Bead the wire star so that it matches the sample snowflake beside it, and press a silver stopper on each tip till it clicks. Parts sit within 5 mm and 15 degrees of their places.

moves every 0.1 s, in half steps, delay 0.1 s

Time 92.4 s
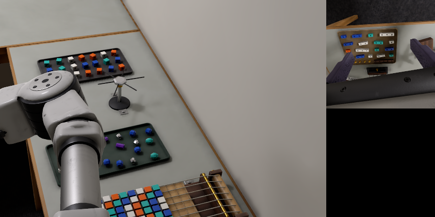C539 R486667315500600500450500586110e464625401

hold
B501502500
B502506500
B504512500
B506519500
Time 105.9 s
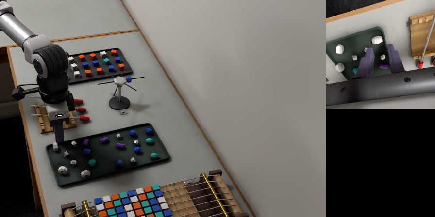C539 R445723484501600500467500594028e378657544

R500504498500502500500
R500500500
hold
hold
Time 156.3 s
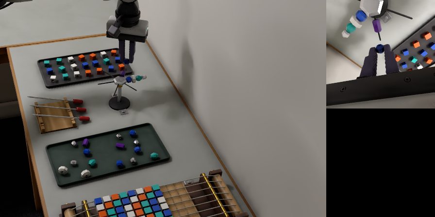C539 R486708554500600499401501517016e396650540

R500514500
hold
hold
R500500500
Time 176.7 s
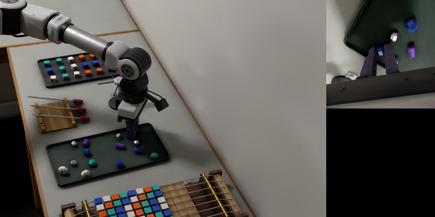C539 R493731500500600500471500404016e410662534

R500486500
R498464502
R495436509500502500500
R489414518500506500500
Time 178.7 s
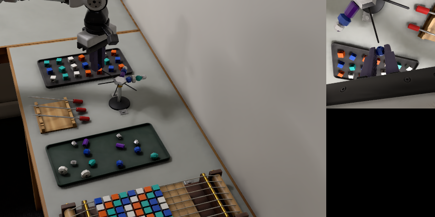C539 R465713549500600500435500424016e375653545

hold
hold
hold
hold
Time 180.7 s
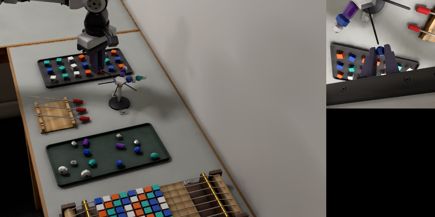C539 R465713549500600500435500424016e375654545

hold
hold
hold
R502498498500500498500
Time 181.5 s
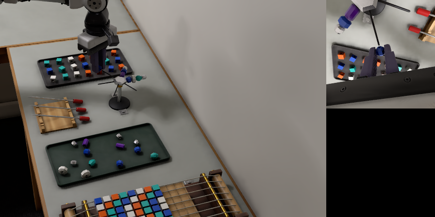C539 R466713549501600499436500423016e375654545

R509500492
R516500487
R523500482
R529500477
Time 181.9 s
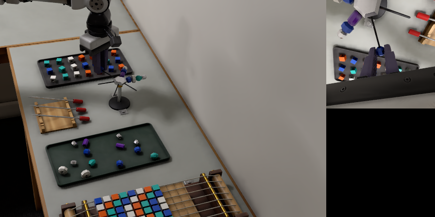C539 R468713546501600499436500423016e378654545

R532500474
R530500475
R525500480500500500510
R514500488500500498506
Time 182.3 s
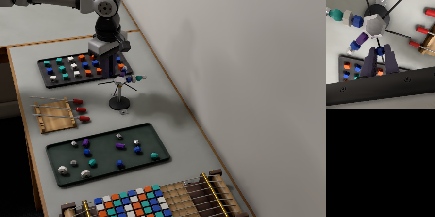C539 R474713542501600499436500423016e383653544

R505500495
R500500500500500500500
hold
hold
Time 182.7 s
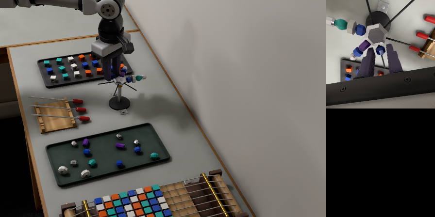C539 R476713540501600499436500423022e385654543

hold
hold
hold
hold
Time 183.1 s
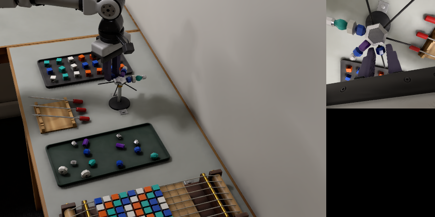C539 R476713540501600499436500423022e385653543

hold
R500484500
R499470496
R499466484
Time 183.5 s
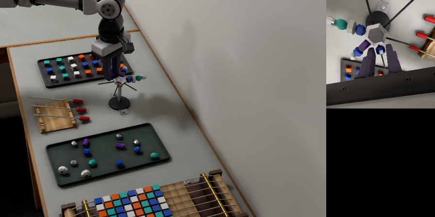C539 R476712540501600499436500423022e385653543

R496472466500502500506
R492484439500506500500
R490494413500510500500
R489500398500512500500
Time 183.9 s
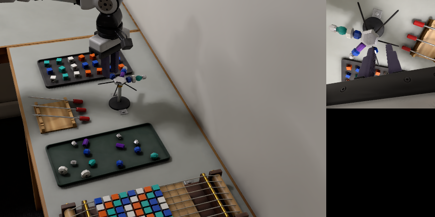C539 R475706532501600500434500425022e384650544

R489502396500512502500e514504498
R487508397500512502500e520512497
R487516397498514500500e527512493
R487524397498514500500e531512493
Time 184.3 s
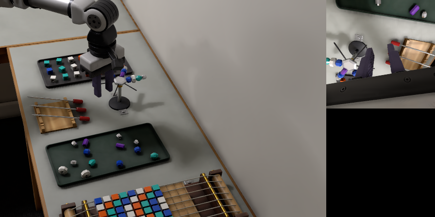C539 R472706510501600500428501431028e387651543

R487528399500514500500
R490532400500514500500
R488536403500514502500
R488534403498512502500
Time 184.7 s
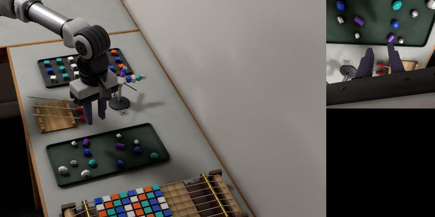C539 R469712488501600500421501439028e395653541

R488534405498510500500
R490534415500510500500
R491534431500508500500
R494530454500506500500
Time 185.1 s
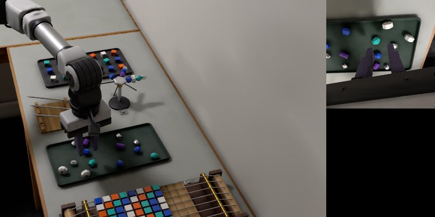C539 R466720468500600500416500446028e407656536

R498522476
R498510490
R500502498
hold
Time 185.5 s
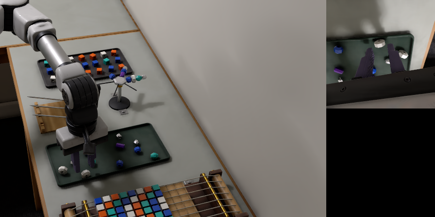C539 R465725461500600500414500448028e412659533

hold
hold
hold
hold
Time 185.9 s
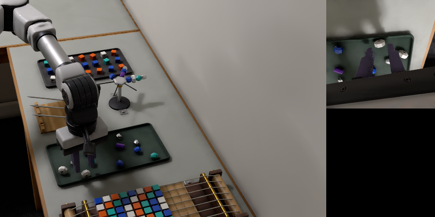C539 R465725461500600500414500448028e412659533

hold
hold
hold
hold
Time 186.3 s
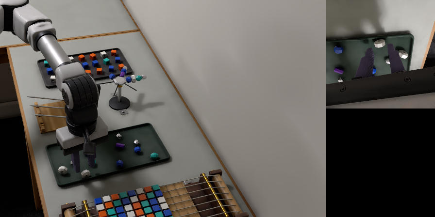C539 R465725461500600500414500448028e412659533

hold
hold
hold
hold
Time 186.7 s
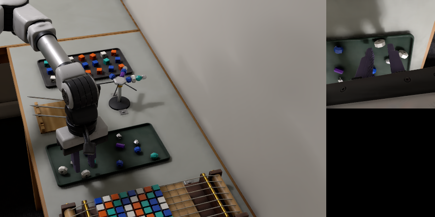C539 R465725461500600500414500448028e412659533

R500514500498500500500
R500526502
R500528502
R500522500e500516498
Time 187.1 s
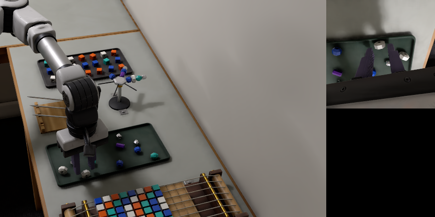C539 R465727461500600500414500448028e411661533

R500514498e500516498
R500510500
hold
hold
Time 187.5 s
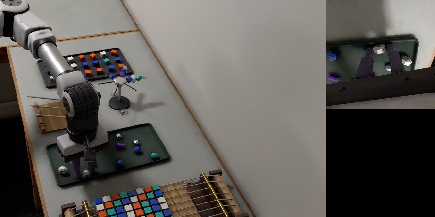C539 R465731461500600499414500448028e411663533

R500500500500500500472
hold
hold
hold
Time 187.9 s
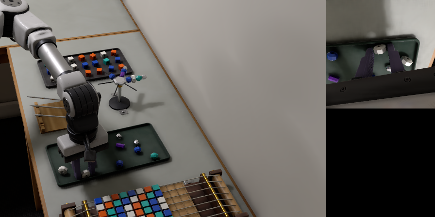C539 R465731461500600499414500448028e411663533

hold
hold
hold
hold
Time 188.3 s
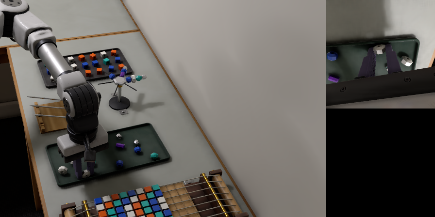C539 R465731461500600499414500448021e411663533

hold
hold
R500498500
R500482500
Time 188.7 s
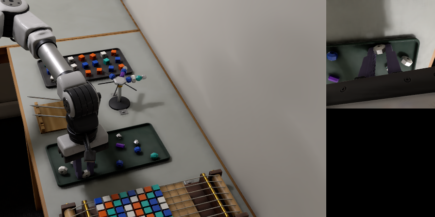C539 R465731461500600499414500448021e411663533

R500464502
R499448516500498498500
R498442537500496500500
R497448569500494500500
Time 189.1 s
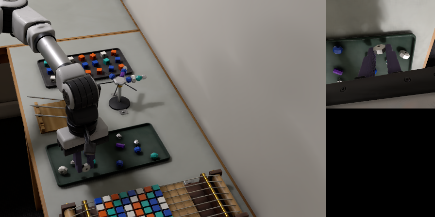C539 R465724463501600499415500448021e410660534

R499460593500492500500
R497468606500490500500
R498470608502488502500
R498468610502486500500e434488517
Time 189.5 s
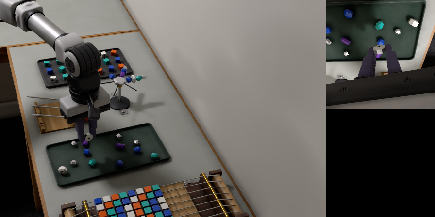C539 R465715481501600499418500443021e396654540

R498468608500486500500
R496472608500486500500
R498476610502486500500
R498484612502488500500
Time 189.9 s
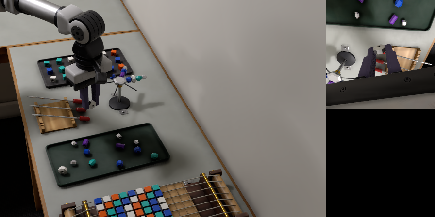C539 R465708505501600499424500435021e383651544

R498492612500488500500
R498498612500488500500
R496500610502488500500
R497500602502490500500
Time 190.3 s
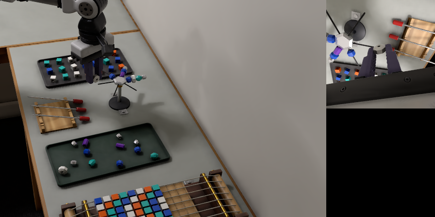C539 R465706529501600499431500428021e375650545

R499504589502492500500
R500520561
R499536533500498500500
R500538512
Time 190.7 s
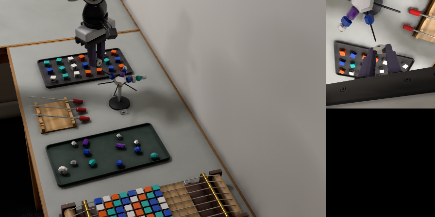C539 R464707548501600500435500424021e374650545

R500530502
R500516498
R500506498
hold
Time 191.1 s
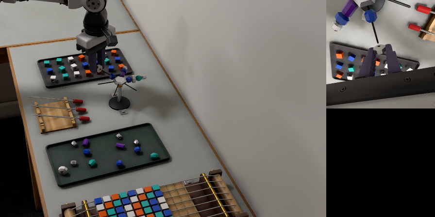C539 R464714550501600500435500424021e374653545

hold
hold
hold
hold
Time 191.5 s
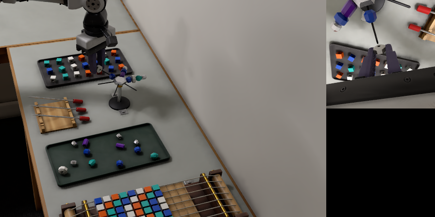C539 R464714550501600500435500424021e374653545

hold
hold
hold
hold
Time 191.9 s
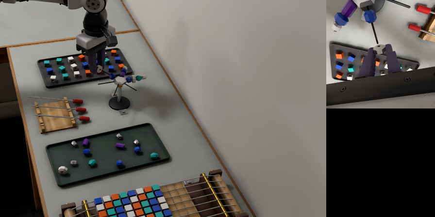C539 R464714549501600500435500424021e374653545

hold
hold
hold
hold
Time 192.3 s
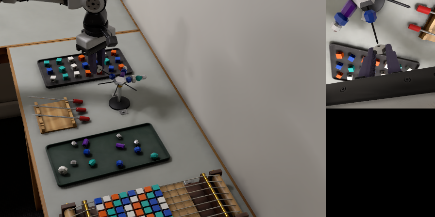C539 R464714549501600500435500424021e374653545

hold
hold
hold
hold
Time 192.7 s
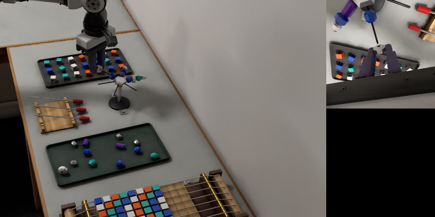C539 R464714549501600500435500424021e374653545

hold
R502500500
R506498497
R509498494e506508499
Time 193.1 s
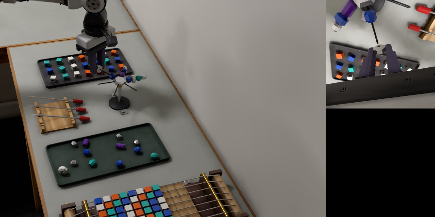C539 R464714549501600500435500424021e374653545

R511500492
R513502490
R516500487
R521500482
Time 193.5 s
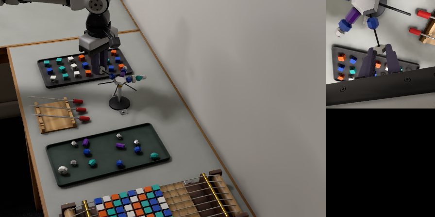C539 R467714548501600500435500424021e376654545

R523500480
R521500482
R518500487500498500510
R511500492500498500506
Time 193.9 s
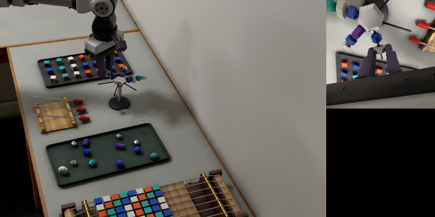C539 R471714544501600500435500424021e381654544

R505500495
hold
hold
hold
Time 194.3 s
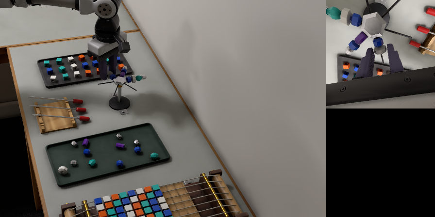C539 R473714543500600500436500423027e382654544

hold
hold
R500482500
R502466498
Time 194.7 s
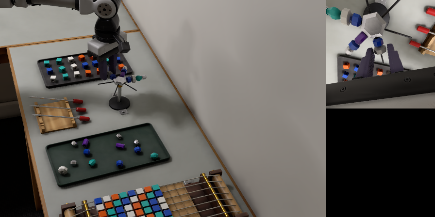C539 R473714543501600500436500423027e382654544

R508460487500498500500
R517466471500492500495
R533480442500482500500
R547494417500474500500
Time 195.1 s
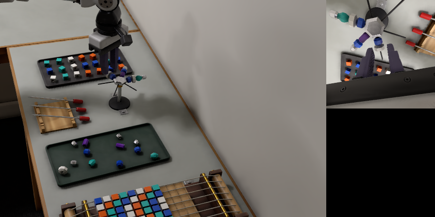C539 R475706539501600500438500421027e384650544

R555500406500468500500
R557502403498462500500
R557506403498460500500
R555512404500458500500
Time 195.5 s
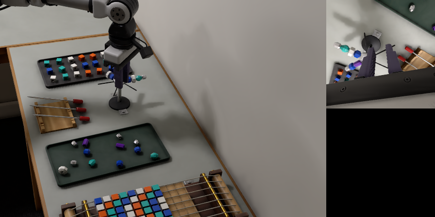C539 R486706520500600500458500409022e397649540

R553524406500458500500
R554536408500458500500
R552546410500460500500e570528460
R550548413500462500500
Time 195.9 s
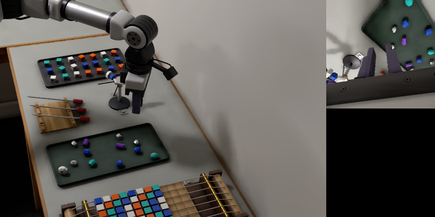C539 R497711499500600500489500401022e413651533

R544548424500468498500
R536544437500474498500
R523538458500482500500
R514528477500490500500
